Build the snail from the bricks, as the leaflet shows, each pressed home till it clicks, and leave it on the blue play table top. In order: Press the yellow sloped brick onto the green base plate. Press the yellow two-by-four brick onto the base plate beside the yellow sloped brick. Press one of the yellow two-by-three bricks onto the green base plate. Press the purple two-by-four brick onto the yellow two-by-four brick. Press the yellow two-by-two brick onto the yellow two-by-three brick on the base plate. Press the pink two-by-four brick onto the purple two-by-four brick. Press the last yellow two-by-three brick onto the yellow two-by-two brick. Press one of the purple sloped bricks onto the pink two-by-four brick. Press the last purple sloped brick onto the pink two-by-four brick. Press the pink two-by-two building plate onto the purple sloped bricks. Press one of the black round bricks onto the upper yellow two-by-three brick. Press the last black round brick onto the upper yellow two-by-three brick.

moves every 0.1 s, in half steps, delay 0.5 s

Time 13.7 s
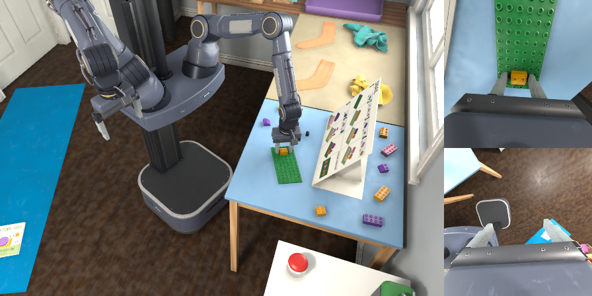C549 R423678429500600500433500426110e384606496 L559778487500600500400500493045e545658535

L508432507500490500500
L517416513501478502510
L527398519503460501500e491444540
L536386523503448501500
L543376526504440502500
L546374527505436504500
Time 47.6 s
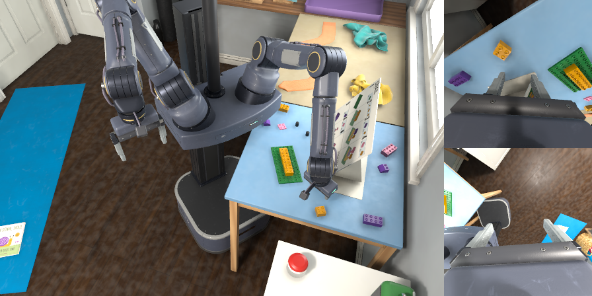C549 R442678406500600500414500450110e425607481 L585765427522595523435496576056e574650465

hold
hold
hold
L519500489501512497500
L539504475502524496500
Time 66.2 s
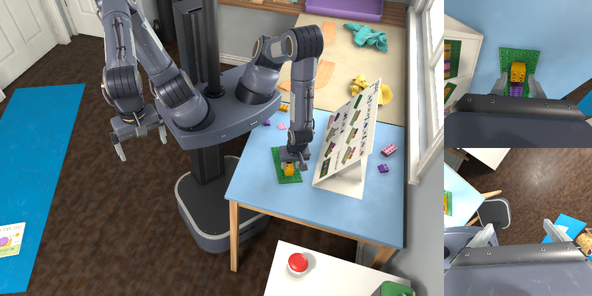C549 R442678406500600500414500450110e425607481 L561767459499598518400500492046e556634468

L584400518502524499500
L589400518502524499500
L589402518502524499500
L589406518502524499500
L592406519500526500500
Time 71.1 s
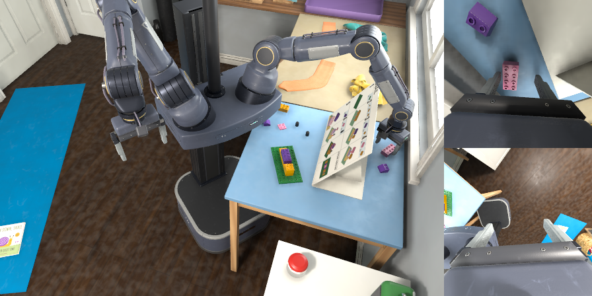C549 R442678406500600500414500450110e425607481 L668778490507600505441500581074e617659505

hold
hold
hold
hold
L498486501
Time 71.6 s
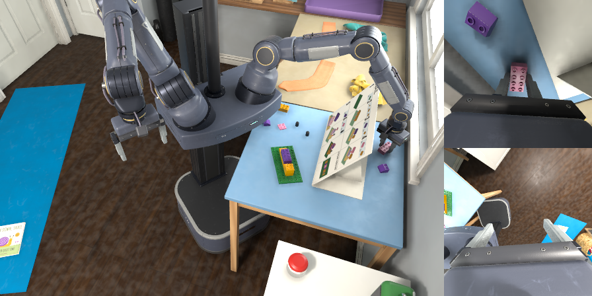C549 R442678406500600500414500450110e425607481 L668778489507600505441500581034e617660505

L498474501
L498460501
L498448501
L493432495498494501500
L489416488498490501500
L486398480499486503500
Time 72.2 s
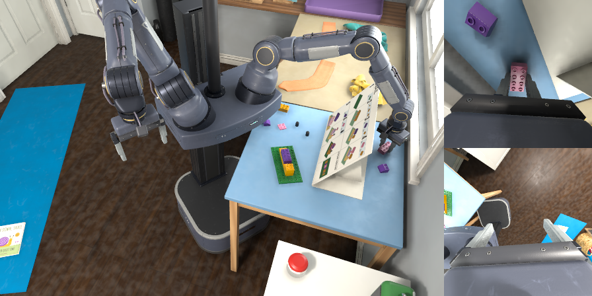C549 R443678406500600500414500450110e425607481 L668778489507600505441500581031e617659505

L486382471498482504500
L483376466498478504500e456438496
L478374462498478504500
L468372461499476503500
L458378464501474502500
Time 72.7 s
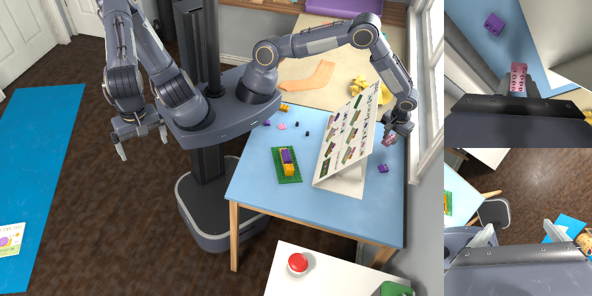C549 R443678406500600500414500450110e425607481 L667762488507600504439501579031e613648507

L443384466500472500500
L432392470500472500500
L415406473501472502500
L399422473503470501500
L385456477503468501500
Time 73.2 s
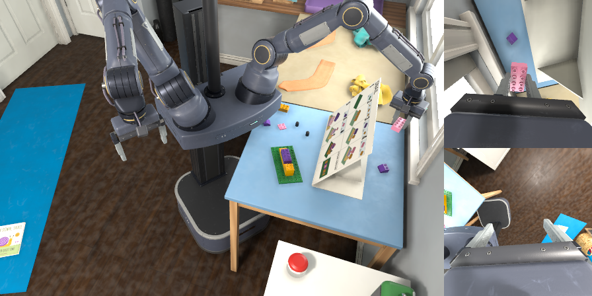C549 R442678406500600500414500450110e425607481 L662730479504600504424500565031e600630508

L373486481502468499500
L372522482503470501500
L382550480501472502500
L393576479501472502500e475496473
L403586480500472500500
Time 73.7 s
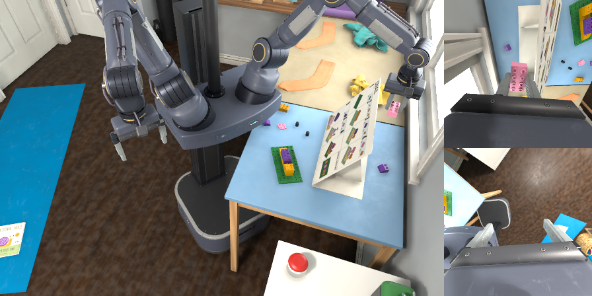C549 R442678406500600500414500450110e425607481 L642703471503600505410500543031e584615513

L410590480500474500500
L421588483500476500500
L434580485501480502500
L446564487501484502500
L460548491500488500500
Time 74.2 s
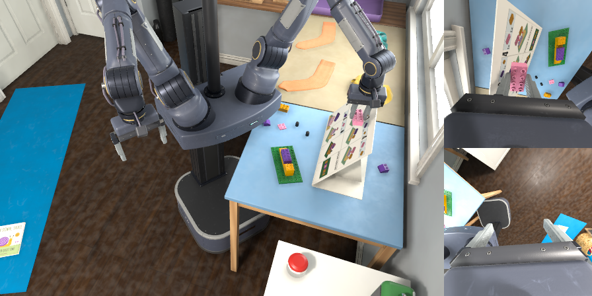C549 R442678406500600500414500450110e425607481 L611711465501600507401500517031e573609515

L472534495500492500500
L486518499498494501500
hold
hold
hold
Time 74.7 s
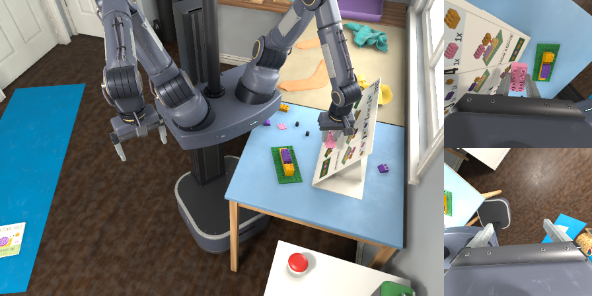C549 R442678406500600500414500450110e425607481 L591733460500600509400500497031e569614499

hold
hold
hold
L501500502
hold
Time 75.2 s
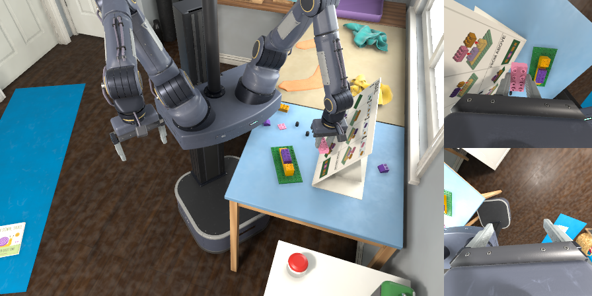C549 R442678406500600500414500450110e425607481 L588738459499600508400500492031e568615495

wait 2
B497498500
B486492500
B472484501
B460477502
B455473502
B456473501
B461477501
B472484501
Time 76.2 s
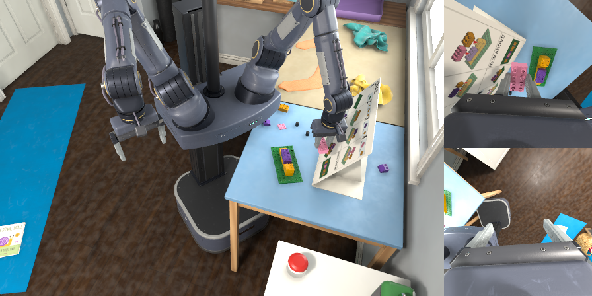C549 R441678406500600501414500450110e423607483 L586738460499600509400499492031e566615496

B486492501
hold
hold
hold
hold
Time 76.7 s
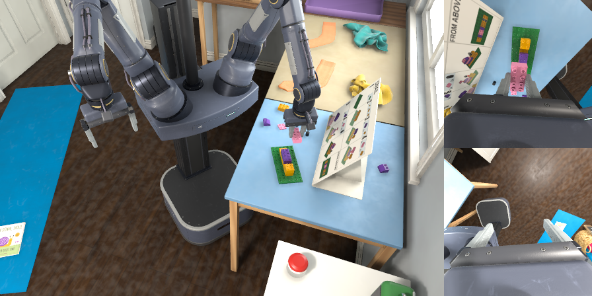C549 R418678419500600500414500449110e401607494 L563738474500600508400500492031e544615509

hold
hold
hold
L499524503
L498550501
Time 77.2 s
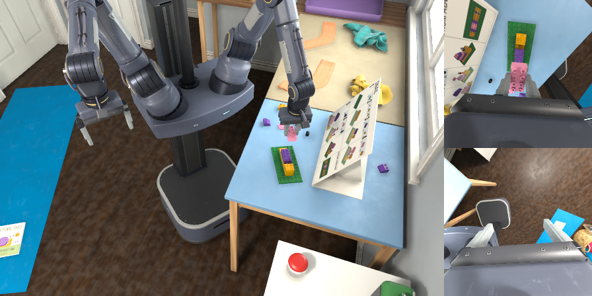C549 R416678421500600500414500449110e398607496 L561738475499600509400500491031e541615511

L498570501
L499578498
L498572501
L498554501
L498534501
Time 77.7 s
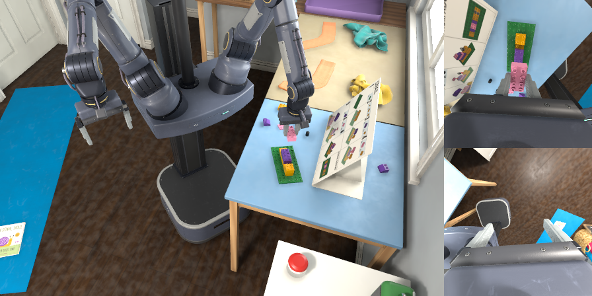C549 R415678421500600500414500449110e397607496 L560740476499600508400500491031e541616510

L498520501
L499514503
L501510502
L501508502
L501506502
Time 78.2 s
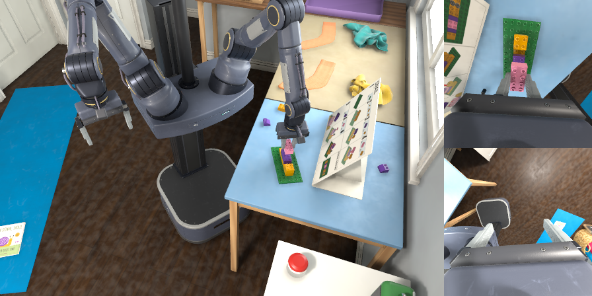C549 R415678421500600500414500449110e397607496 L560758475499600509400500491031e546627497

hold
L499500503
hold
hold
hold
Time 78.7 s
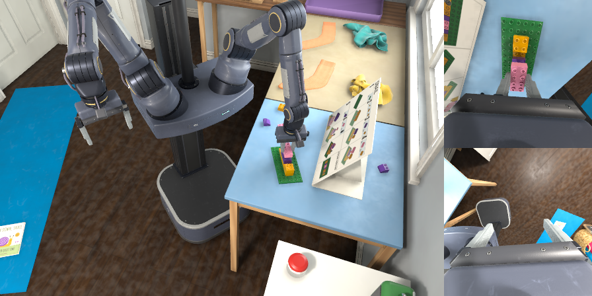C549 R415678421500600500414500449110e397607496 L560762475499600508400500491031e547631495

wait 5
L501506502
L501514502502502499500
L500514500
L500512500500500500500
L501508502
L501506502
L499508503
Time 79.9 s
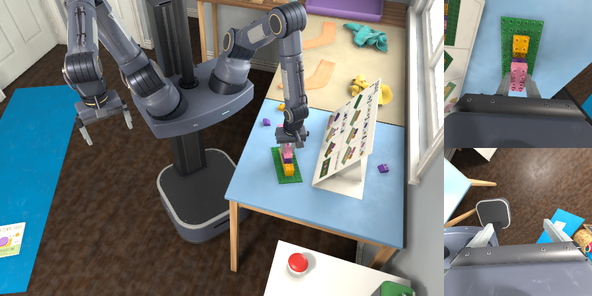C549 R415678421500600500414500449110e397607496 L560764475499600509400500491031e547631494

L499512503
L499518503
L499522503
L499520503
hold
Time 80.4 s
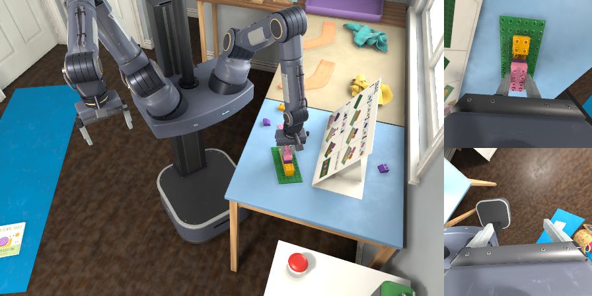C549 R415678421500600500414500449110e397607496 L560766475499600509400500492031e548634492

hold
L499510503
L499504503500500500515
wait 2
L498502501
hold
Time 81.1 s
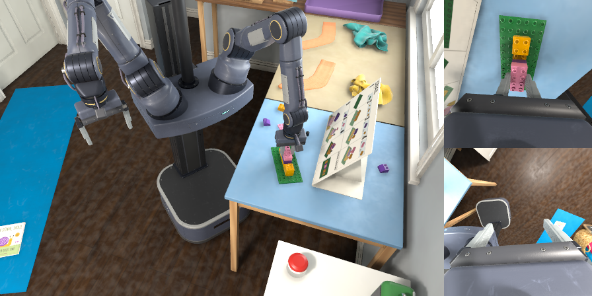C549 R415678421500600500414500449110e397607496 L560767475500600509400500492031e548635491

L499500503
L500498504
L501488502
L501476502
L499462503
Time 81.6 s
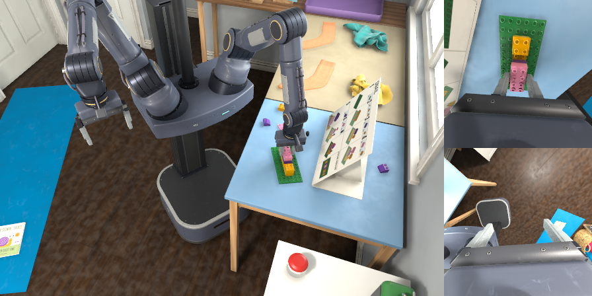C549 R415678421500600500414500449110e397607496 L560767475500600509400500492044e548635491

L500454507500498500500
L502462531498490501500
L507478563498478501510
L509496592497468499500
L510506610497462499500
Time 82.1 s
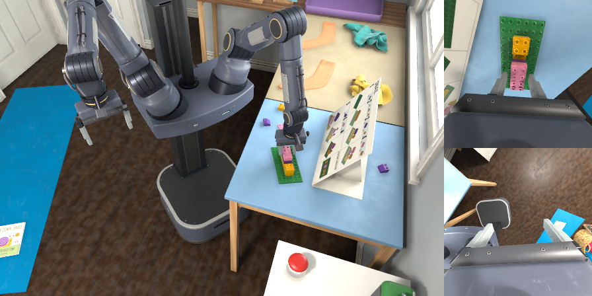C549 R415678421500600500414500449110e397607496 L560766475500600509400500492046e547633493

L511514619497458499500
L510518621497456499500
L509520624496456498500
L508520622496456498500
L508520622498454497500
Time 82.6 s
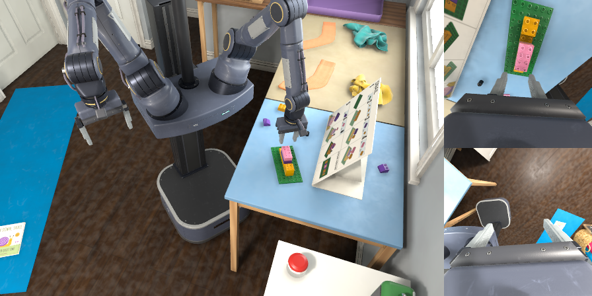C549 R415678421500600500414500449110e397607496 L561758487498600508403500478046e549625502

L507522621498454497500
L506522614498458497500
L507520607498462497500
L504516590499466498500
L503514577499470498500
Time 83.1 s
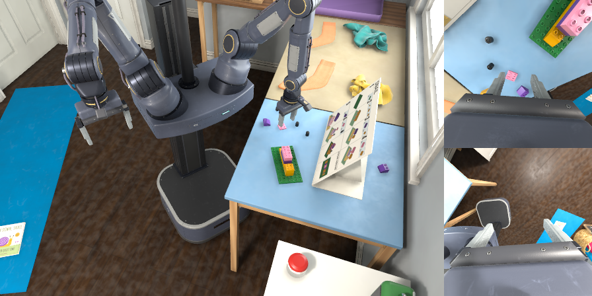C549 R415678421500600500414500449110e397607496 L564763518497600503419500441056e564626517

L503512556499478498500
L502508540499486498500
L500504523500492500500
hold
hold
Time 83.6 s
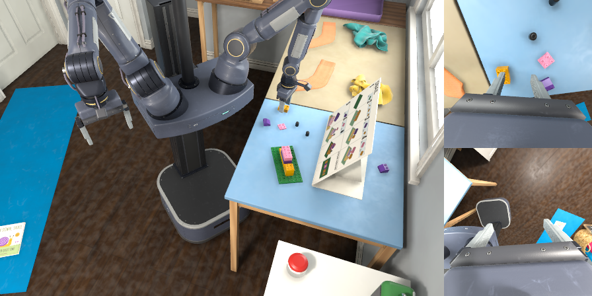C549 R415678421500600500414500449110e397607496 L566768547499600501446500416056e579632543

hold
hold
hold
L498500501
hold
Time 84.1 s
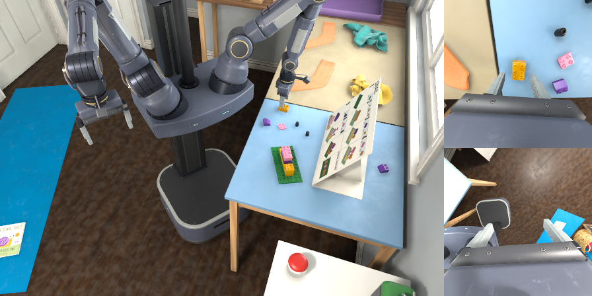C549 R415678421500600500414500449110e397607496 L567770556500600500457500410056e581635555

L498500501
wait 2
L502514499
L505528497499498498500
L503530498
L500526500
L500520500
L498514501500500500460
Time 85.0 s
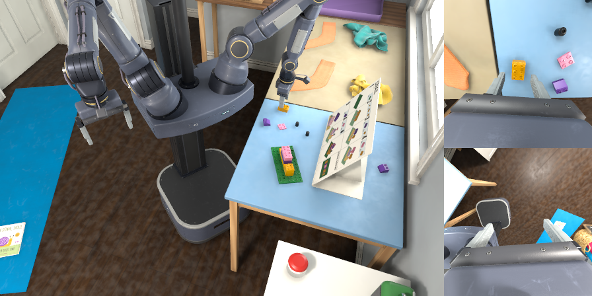C549 R415678421500600500414500449110e397607496 L566771556500600500457500410056e581635554

L500506500500500500460
L500502500500500500460
hold
L498500501500500500460
L498500501500500500469
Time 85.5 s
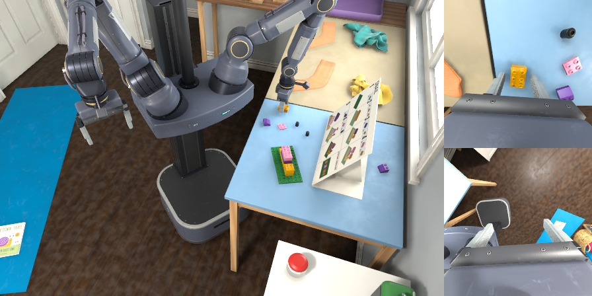C549 R415678421500600500414500449110e397607496 L567778555500600500458500409056e587643554

hold
hold
hold
hold
hold
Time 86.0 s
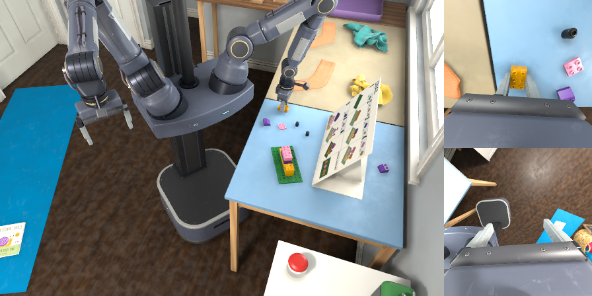C549 R415678421500600500414500449110e397607496 L567778555500600500458500409031e587644553

L500488500
L500476500
L498460501
L498452497
L498452473500508500500
L498458445500520500500
L498464413501530502500
L498468393501536502500
L496472382501540502500
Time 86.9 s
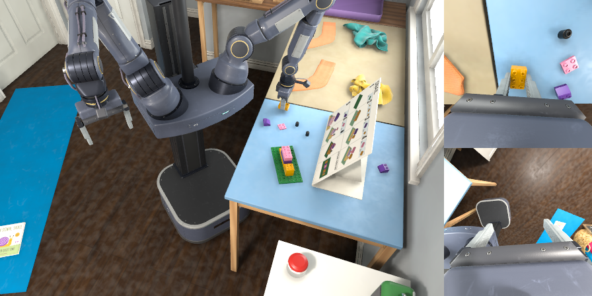C549 R415678421500600500414500449110e397607496 L567774555500600500458500409031e584639554

L496476377500540500500
L496478373500540500500
L493480377500540500500
L494482378500540500500
L492484378500538500500
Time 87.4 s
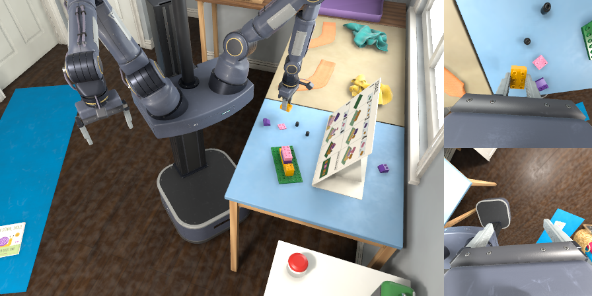C549 R415678421500600500414500449110e397607496 L567763538499600500441500419031e573626536

L491486376498536501500
L489488377498536501500
L490496383498536501500
L492504394497532499500
L491508406497526499500
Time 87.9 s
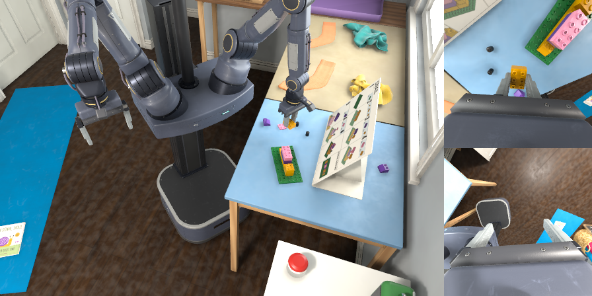C549 R415678421500600500414500449110e397607496 L566758506499600502416501446031e556622513

L491510420497522499500
L493512437497520499500
L496514454497514499500e493524472
L498514473497508499500
L499514487
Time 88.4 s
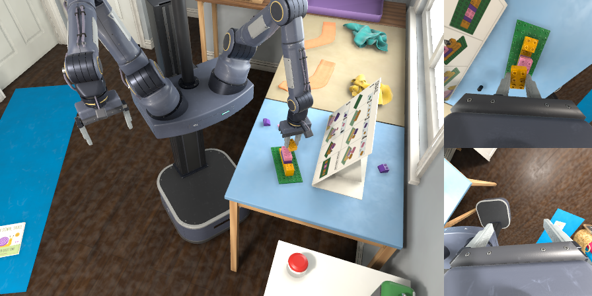C549 R415678421500600500414500449110e397607496 L563756474500600502403500476031e548626500

L500514496498502501500
L500512500
L499508503
L499504503
L499504503
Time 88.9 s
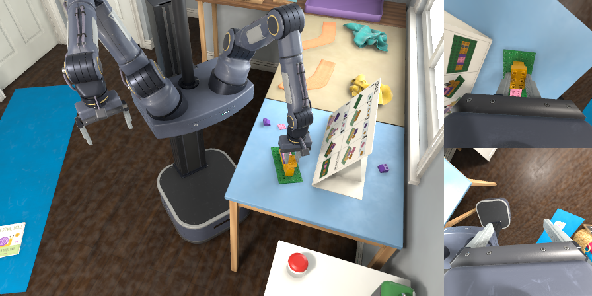C549 R415678421500600500414500449110e397607496 L562760458500600500400500491031e546632492

hold
hold
hold
hold
hold
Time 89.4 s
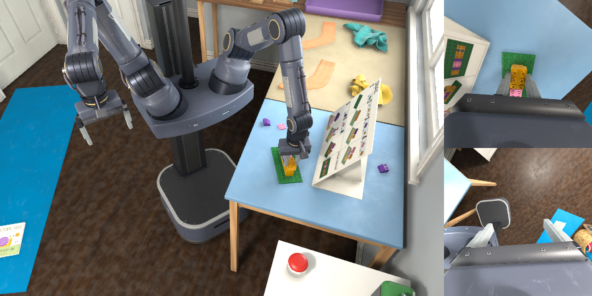C549 R415678421500600500414500449110e397607496 L561762457500600500400500492031e547634491

L502498503
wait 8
L498506501
L498512501
L500514500
L501510502
L499508503
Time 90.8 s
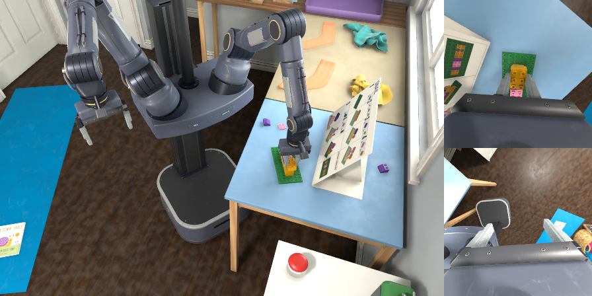C549 R415678421500600500414500449110e397607496 L562763457500600500400500492031e547635491

L499506503
L501508502
L501512502
L501516502
L501522502
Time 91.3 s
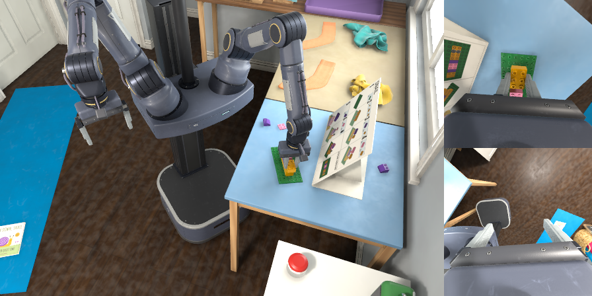C549 R415678421500600500414500449110e397607496 L562766457500600500400500492031e547637489

hold
hold
hold
L499508503
L499504503500500500515
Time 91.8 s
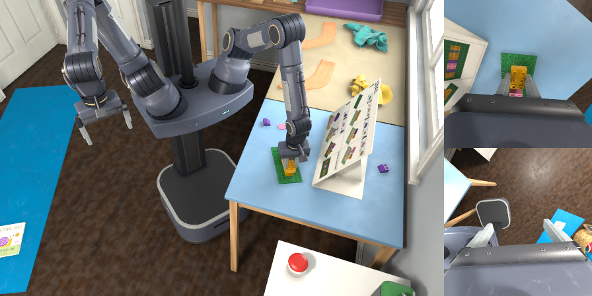C549 R415678421500600500414500449110e397607496 L561766457501600500400501492031e547637489

L499502503
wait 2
L499496503
L499486503
L501476502
L500462500
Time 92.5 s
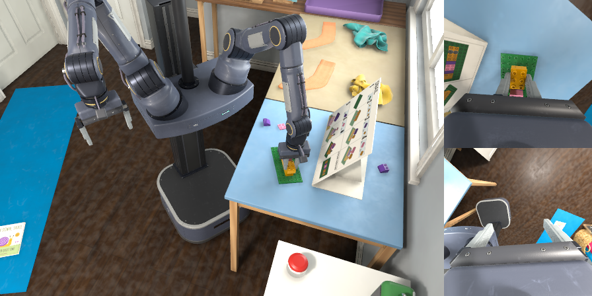C549 R415678421500600500414500449110e397607496 L562768457500600500400500492039e547638488

L501450502
L510436506500494500500
L524426509500484500510
L539410512500474500500
L551398517500468500500
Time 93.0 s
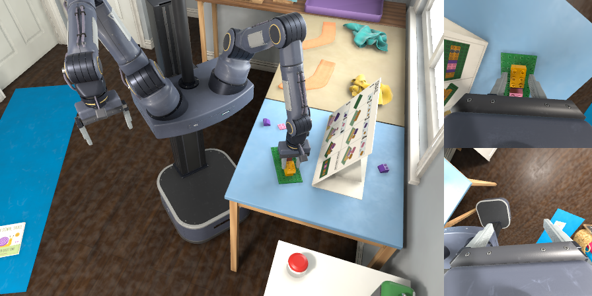C549 R415678421500600500414500449110e397607496 L562765457500600500400500492046e547636489

L561390518500462500500
L563392521500458500500
L568390521500456500500
L568394521501458502500
L565398520501460502500
